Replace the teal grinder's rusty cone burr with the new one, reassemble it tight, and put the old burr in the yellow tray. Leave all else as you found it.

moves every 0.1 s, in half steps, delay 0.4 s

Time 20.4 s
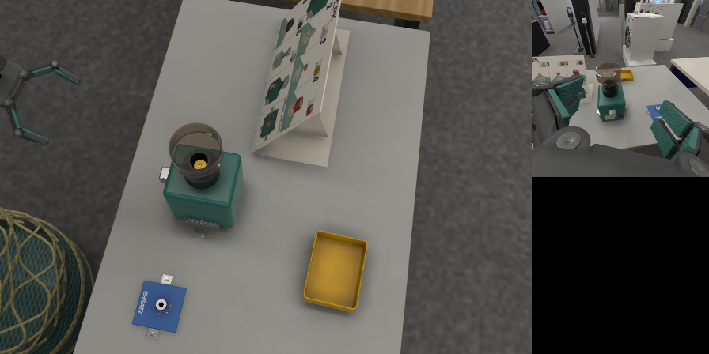C567 R409726381585543470457525413112e380650292

hold
R511504496498494502500e494494485
R530510488497482504500e484488461
R554516478495468507500e495500426
R575522471490458511500
R588528467488450512500
R590528467488448510500
R586528467489448508500
R586528465487448506500
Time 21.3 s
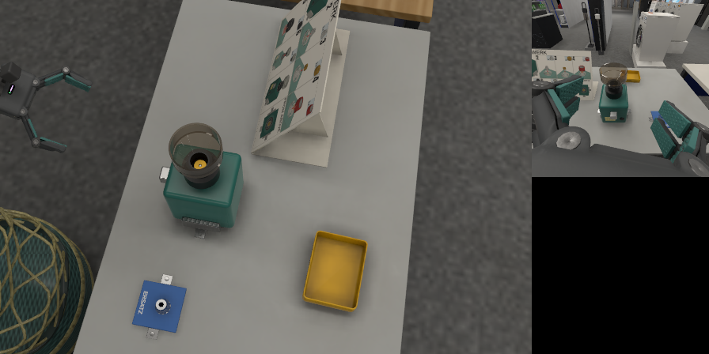C567 R418728378587545482471520407112e379649284

R586528467487448506500
R584526468487452504500
R567520474490460502500
R545512483492472501500
R528506490496482499500
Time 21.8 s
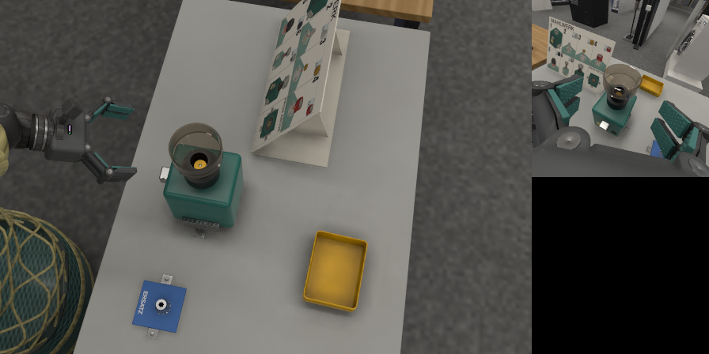C567 R441736369583553516515507401112e387664250

R517504495498490500500
hold
hold
R500500502
hold
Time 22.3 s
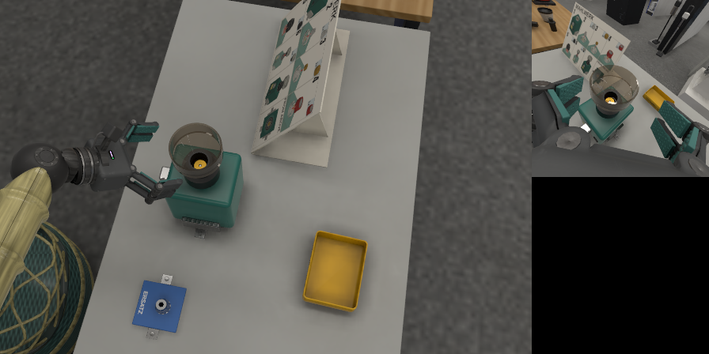C567 R455741364575557534541500409112e387676231

hold
R509508507500498500500
R521520519
R534532529500498500500
R541536537500498500500
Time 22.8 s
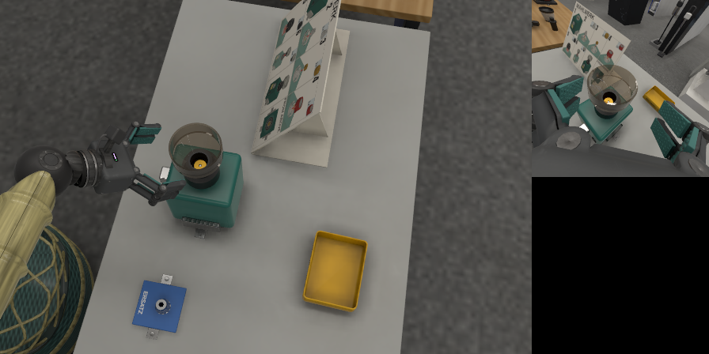C567 R455741363575557534542500409112e387677230

R541536537500498500500
R539536534500498500500
R530528527
R520518517
R509506507
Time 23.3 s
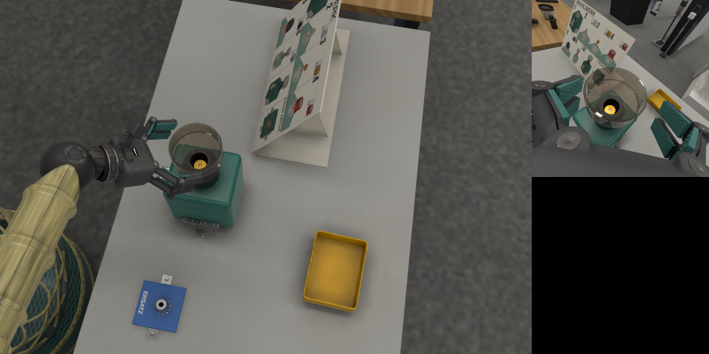C567 R463748370574557535543500410112e393680236

hold
hold
R500500500500500500484
hold
hold
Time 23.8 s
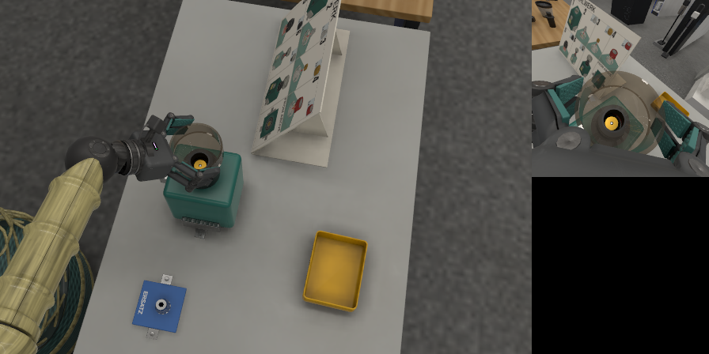C567 R469753375574557536544500410112e400684243

hold
hold
R500500502500500500492
hold
hold
R500482502
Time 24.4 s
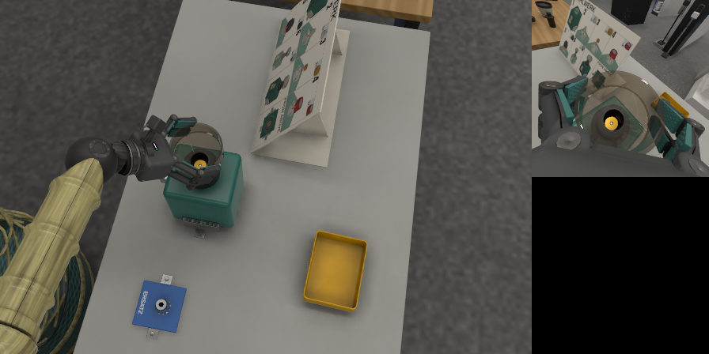C567 R469753375574557536544500410103e400684243

R500462498
R505448479500502500500
R511452455500504498500
R518470424500508500500
R525486401500510500500
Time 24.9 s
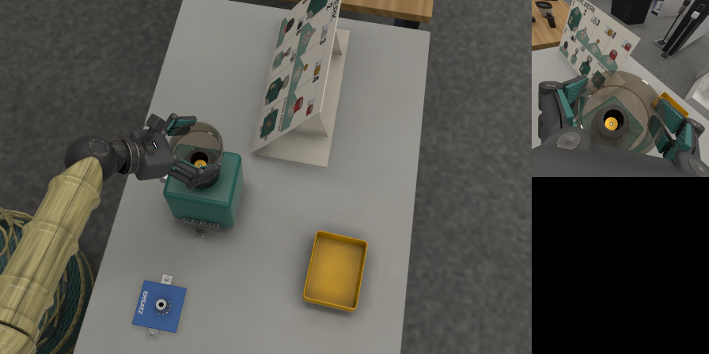C567 R469751375574558536544500410102e399683243

R527496391500510500500
R527500391500510500500
R527504393500512500500e465530426
R526516395500512500500
R525540403500510500500
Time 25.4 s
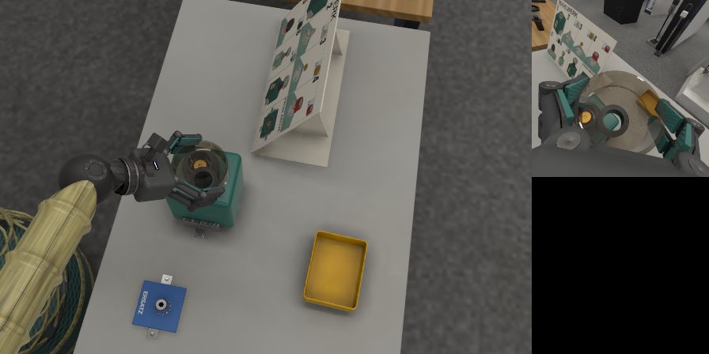C567 R473743357576557532539500408102e391681231

R521562416498510500500
R516582434498512500500
R514596450500512500500
R510602463500510500500
R506608473500510500500
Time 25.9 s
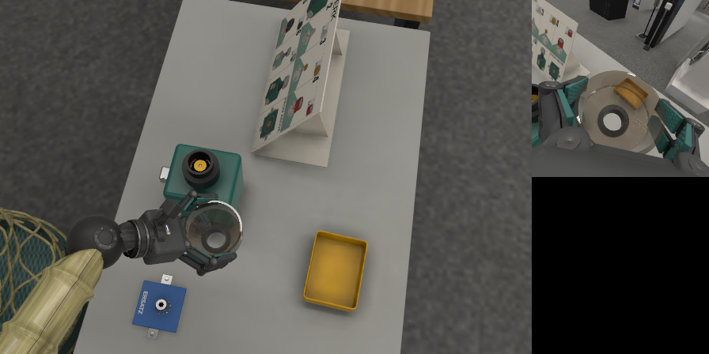C567 R480749329578557525530500405102e382689212

R503610480500510500500
R502610488500510500500
R501610492500510500500
R501604496500510500500
R498582498
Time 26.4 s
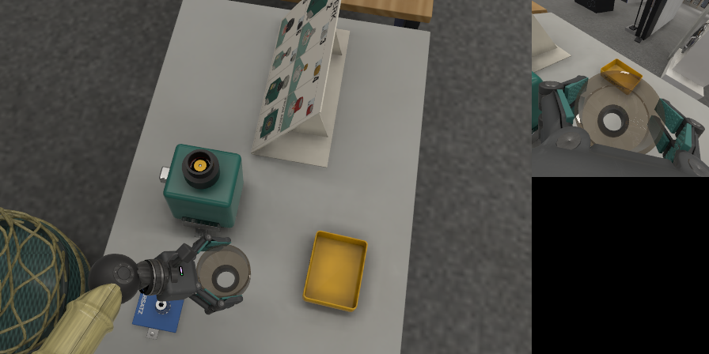C567 R483775317580557517520500402102e385703206

R498556502
R498530502
R500516502
R500506500
R498502500
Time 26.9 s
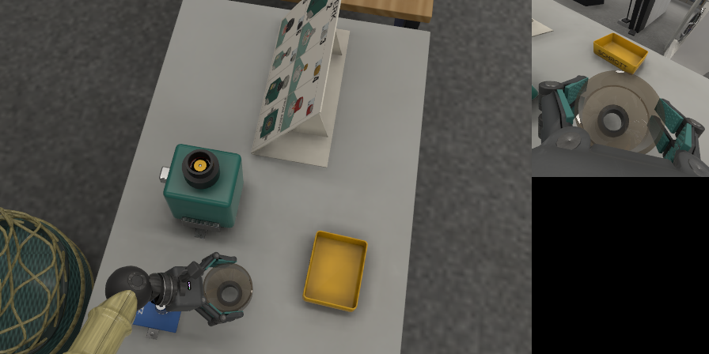C567 R483801315581557511513500401102e394718208

hold
hold
R500500500
hold
hold
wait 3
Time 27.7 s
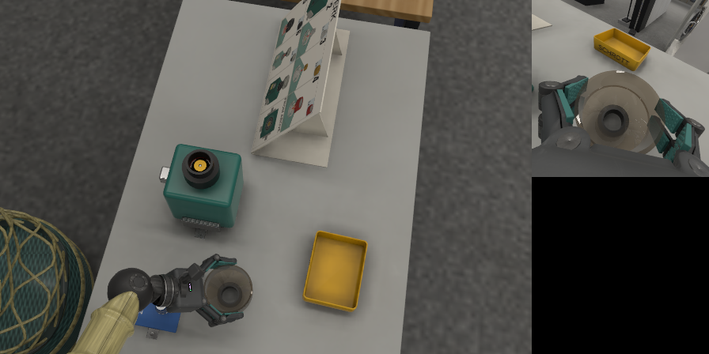C567 R483804316581557511513500401102e395721208

hold
hold
R500500500500500500510
hold
hold
R500498502
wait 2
R500496500
R500476500
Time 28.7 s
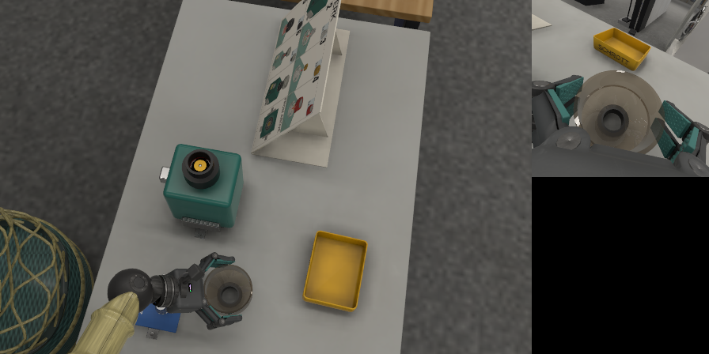C567 R483804315581557511513500401112e395721208

R498450500500502502500
R498420502499508506500
R499400504498514512500
R499392506499526522500
R497392510499538530468
R495394519501542535500
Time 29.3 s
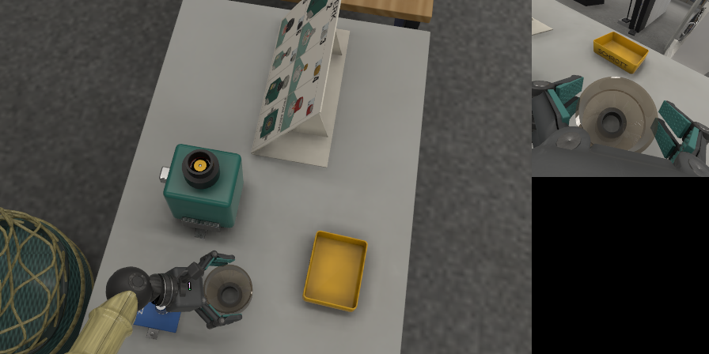C567 R483799315581557511513500401112e394718208

R491394531503542535500e512426577
R487402545507542535500
R483412558509544536500
R478430578511544534500
R474448593513542532500
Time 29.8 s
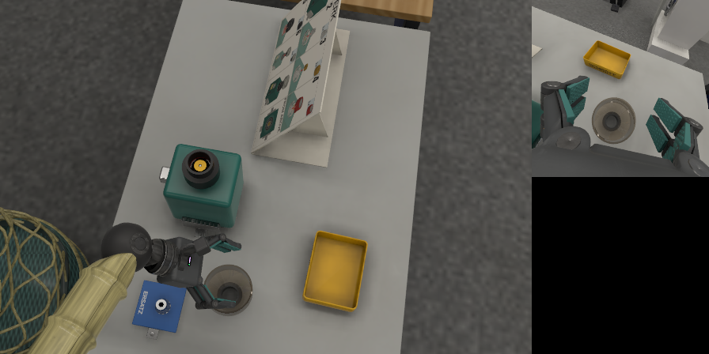C567 R482772317568573492487501401089e392695219

R472470601516542531500
R472488605520542529500
R471500609522542528500
R471502607524542526500e538522571
R472506605525540522500
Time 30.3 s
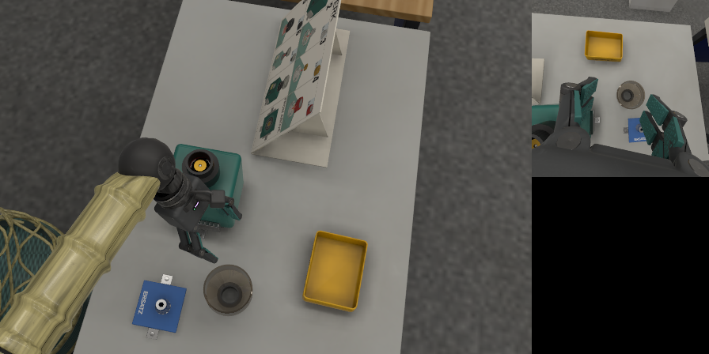C567 R477751334537591480450500413080e398683242

R475512599525538520500
R481520574520526513500
R489526545511514508500
R495522519506506503500
R499514506
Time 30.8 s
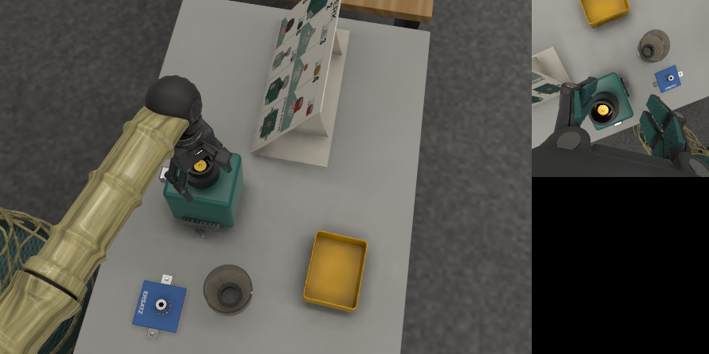C567 R470750362507599491421500439080e408685263

R500508500
hold
hold
hold
hold
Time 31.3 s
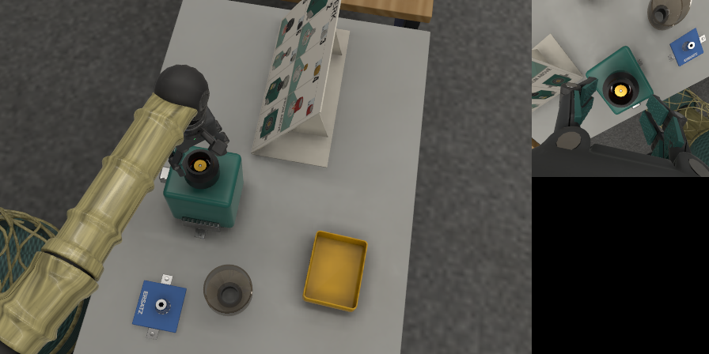C567 R467755374500600500414500450080e411689268

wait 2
R498516500500510500500
R498534500500518500500
R498540500500520500500
R498536502500516500500
R498524502
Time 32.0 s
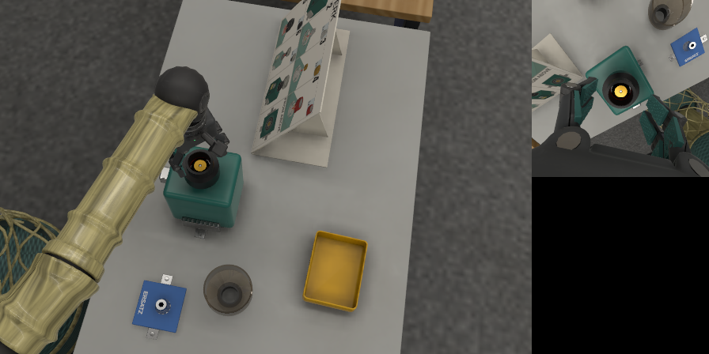C567 R467755374500600500414500450080e411689268

R500516500
R500506500
hold
R498498502500500500468
hold
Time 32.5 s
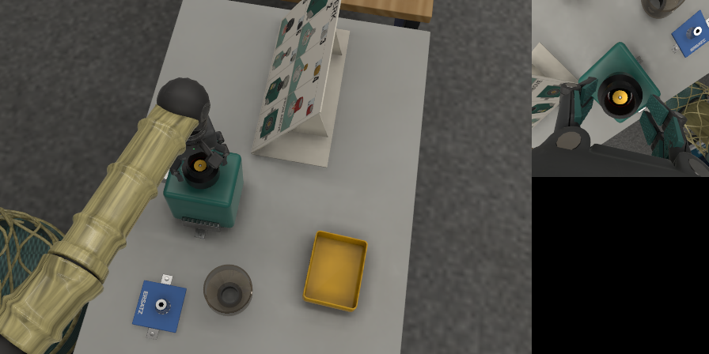C567 R467764374500600500407500462080e412691268

R500500500
hold
hold
hold
hold
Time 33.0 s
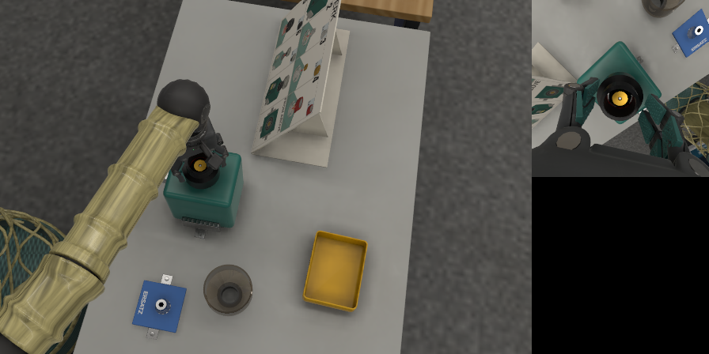C567 R467765374500600500407500462066e412691268

hold
R498500500500454500500e509524491
R498500500500410500500
R500500498500392500500
R500500500500392500500
R500500500500392500500
R500500500500394500500
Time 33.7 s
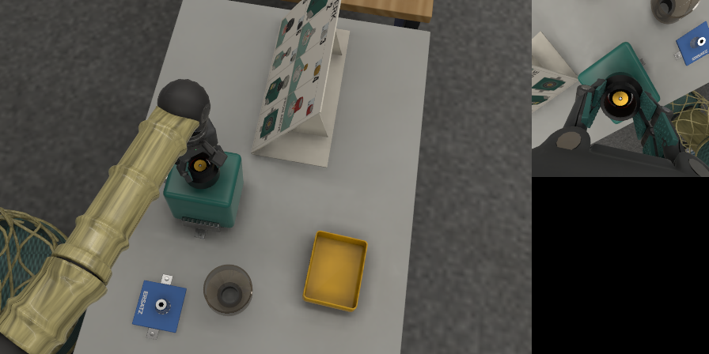C567 R467765374500600500418500443056e413693267

R500500500500394498500e514536490
R500500498500396498500
R500500498500396498500
R500500500500396498500
R500500500500394498500e511532496
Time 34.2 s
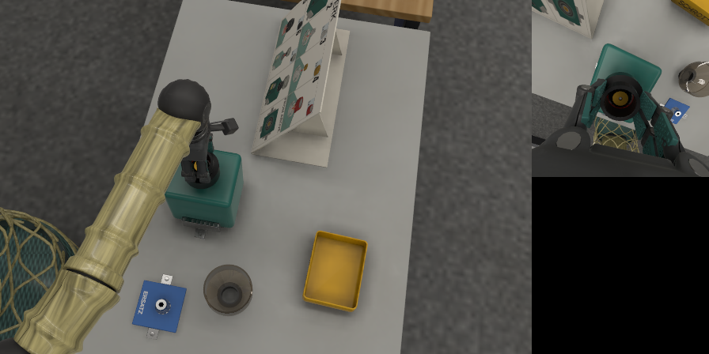C567 R467765374500600500503500400056e417702265

R500500500500394498500
R500500500500394498500
R500500500498396498500
R500502500498396498500e508526499
R500502500500394498500
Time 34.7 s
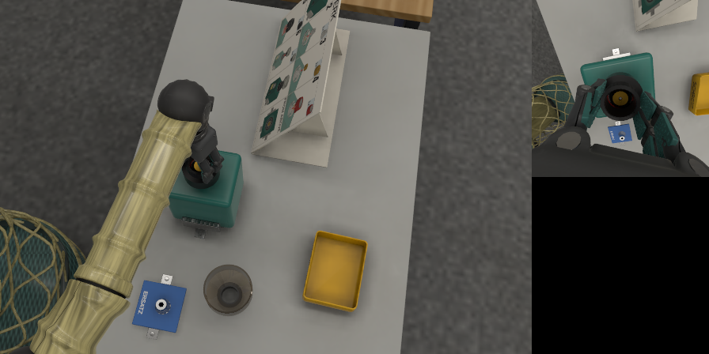C567 R467764374500600500585500447056e420710263

R500502500500394498500
R500502500500396498500
R500502500500396498500
R500502500501394496500e505524497
R500502500501394496500
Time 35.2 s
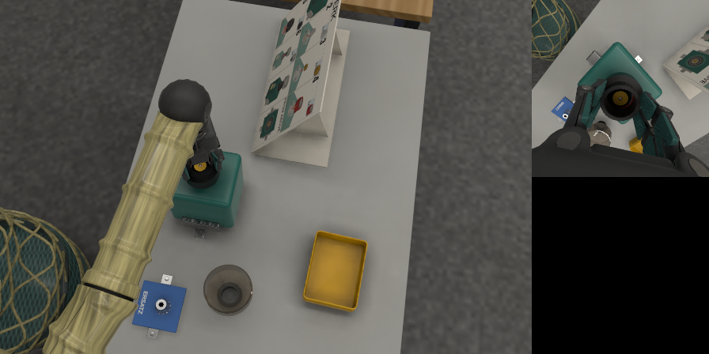C567 R467764374499600500591501541056e422717263

R500502500502394498500
R498502500502396498500
R498502500502396498500e505526495
R498502500502400500500
R498502500502434500500
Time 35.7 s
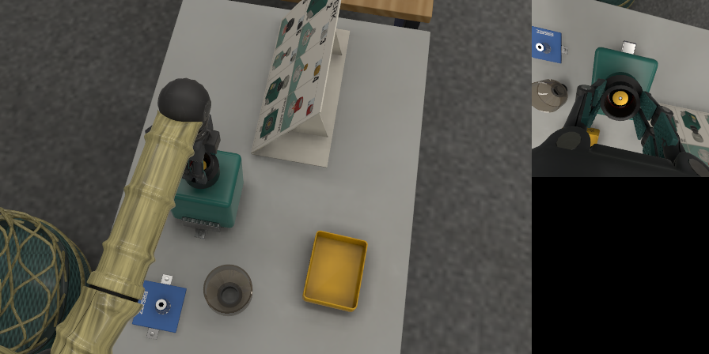C567 R467764374500600499517501599056e423722263

R498502500502474500500
hold
hold
R500500500500500500500
hold
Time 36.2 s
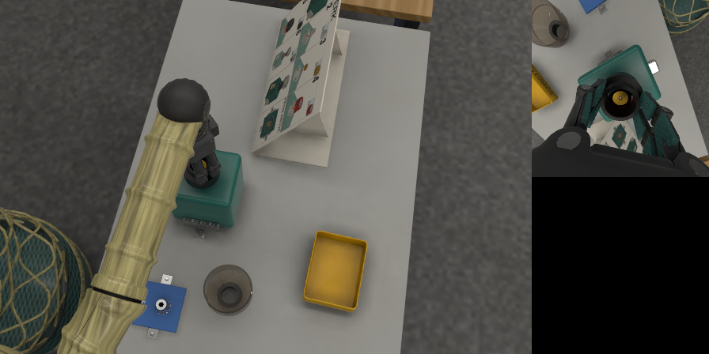C567 R467764374500600500443500582056e424726263

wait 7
R500500500500500500512
hold
hold
hold
R498500502502524500500e493472495
R498500502502564500500e488452496
R500498500500592500500
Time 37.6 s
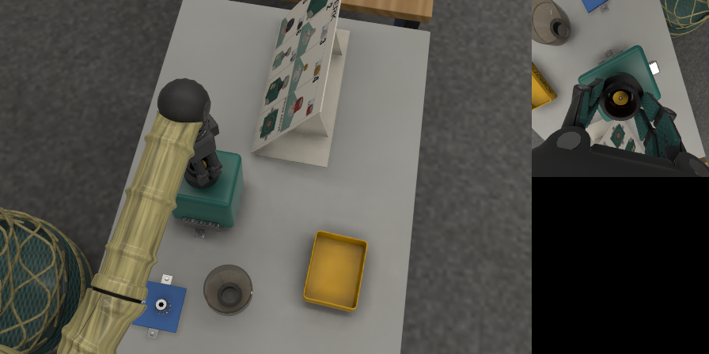C567 R467764374500600499442501582068e424726264

R500500500500602500500
R500502500502604500500
R500498500502604500500
R500498500500604500500
R500500502500604502500
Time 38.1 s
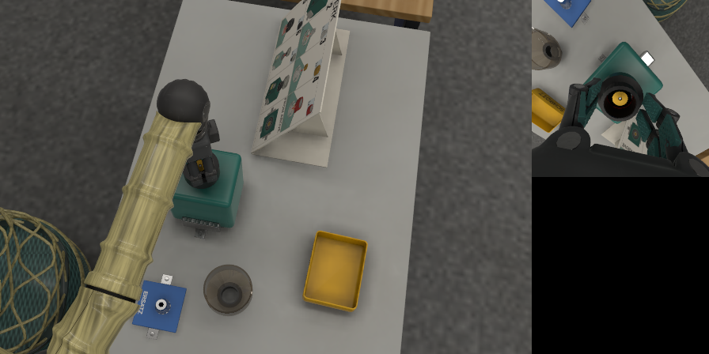C567 R467764374500600500479500598068e422719263

R500500500502606502500e494480501
R500498500502606500500
R500498500500604500500
R498498500500604500500
R498500500500606500500
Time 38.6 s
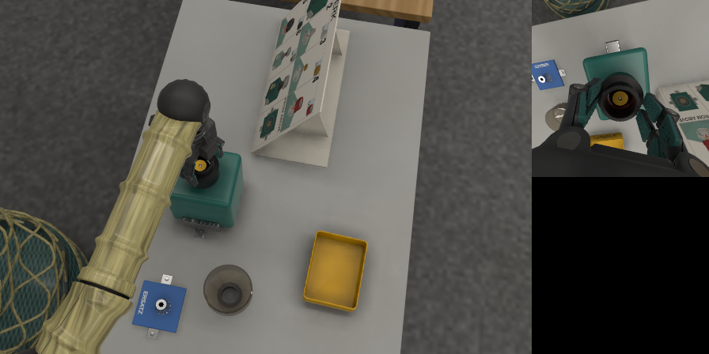C567 R467765374500600500569500573068e421713263

R500500498500606500500e491476503
R500500500500604500500
R500500500502604500500
R500498500502604500500
R500498500500606500500
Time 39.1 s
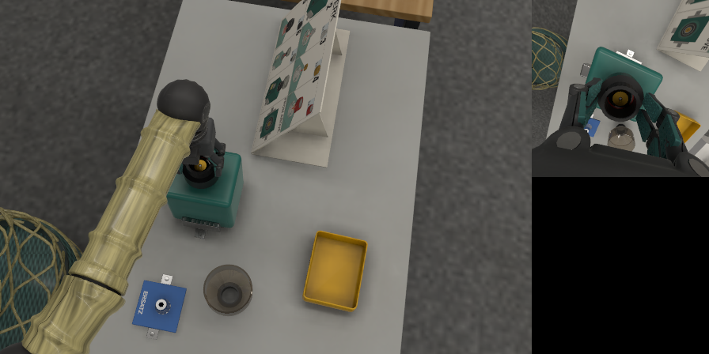C567 R467765374500600500599500483068e418705264

R500498502500606502500
R498498502500606500500
R498500500500608500500
R500498500500610500500
R500500500502610500500e484466514
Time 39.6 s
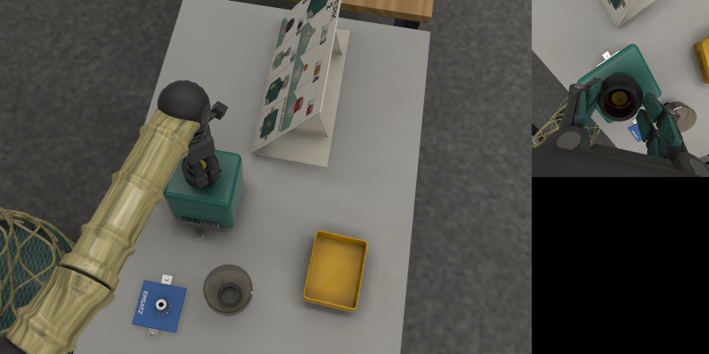C567 R467765373500600500541500409068e415697266

R500500500500610500500
R498498500500610500500
R498498502500586500500
R500498502500542500500
hold
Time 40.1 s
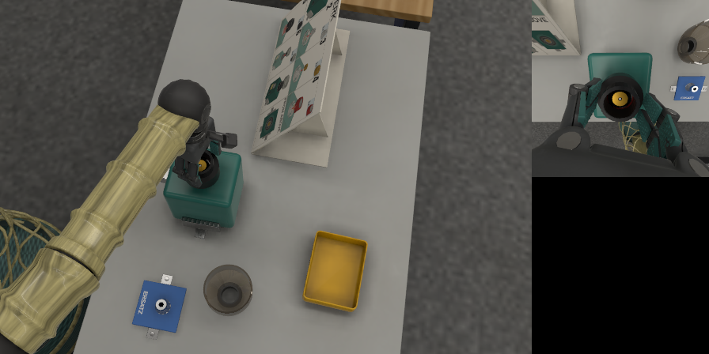C567 R467765374500600500445500417068e410687270

R500500500500500500500
hold
hold
hold
R502500500500500500480
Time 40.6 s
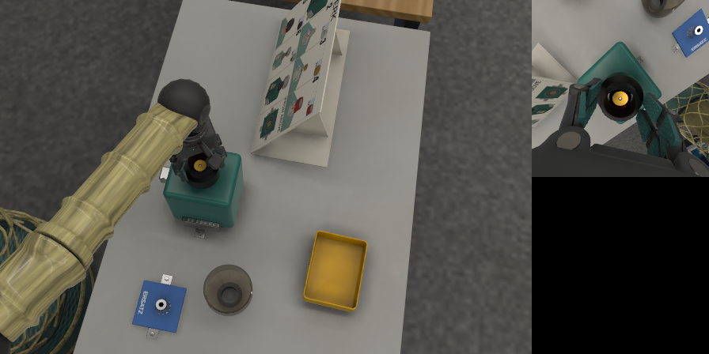C567 R467765374500600500407500462068e407680273

R500500500
hold
hold
R500500500500492500500
R500500500500454500500
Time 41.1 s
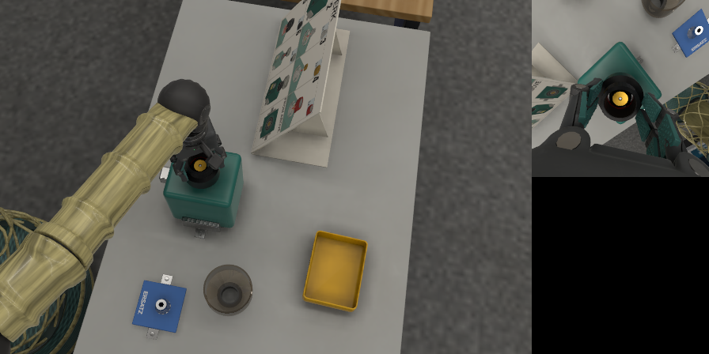C567 R467764374500600500407500462058e407680273

R500500500500412500490
R500500500500392500500
R500500500500390500500
R500500500500390500500
R500500500500390500500
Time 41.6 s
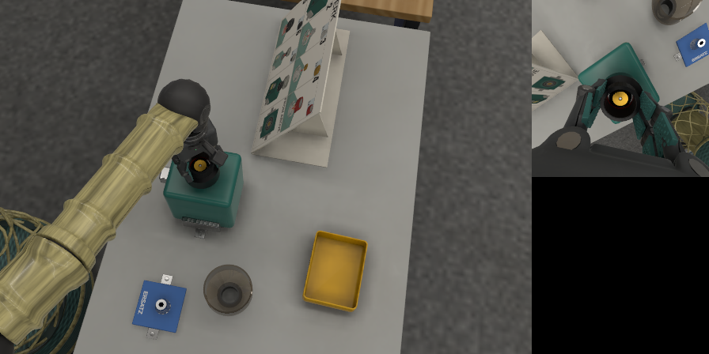C567 R467764374500600500418500442055e408682272

R500500498500392500500
R500500498500394500500e518542487
R500500498500396498500
R500500498500396498500
R500502498500396498500
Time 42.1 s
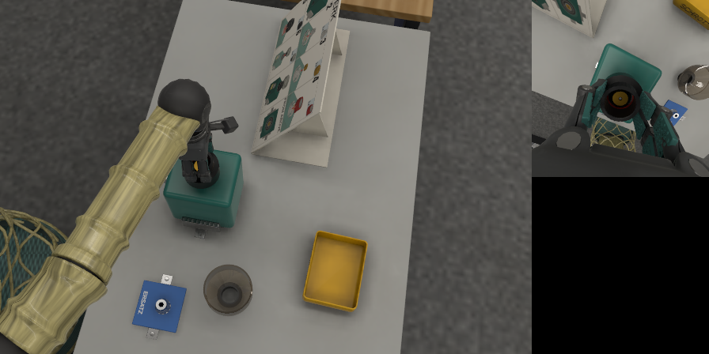C567 R467764374500600500507500400055e413693268

R500502498500394498500
R500502498498394498500
R500502498498396498500e511534494
R502502498500396498500
R502502498500394498500
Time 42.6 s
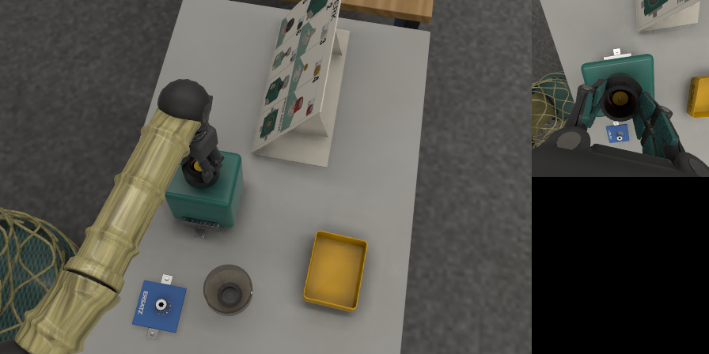C567 R467764374500600500587500450055e417702265

R502502498500396498500
R502502498500396498500
R502502500501394496500
R502502500501394496500
R502502500501396496500e507528495
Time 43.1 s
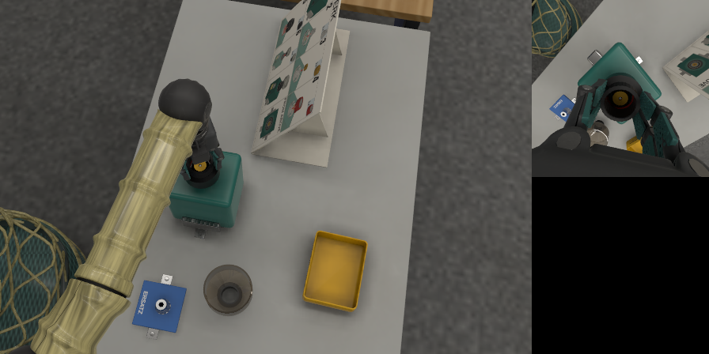C567 R467764374499600500590501544055e420710264

R502502500502396498500
R502502500502396498500
R500502500502394498500
R500502500502404498500
R500502500502442498500
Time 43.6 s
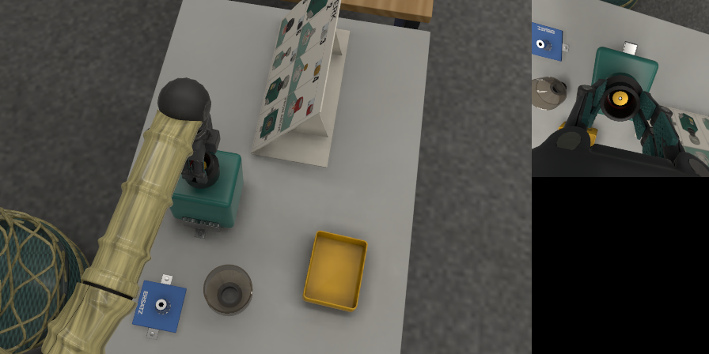C567 R467764374499600499513501599055e422717263

hold
R500502500502498500500
hold
R500502500502500500513
hold
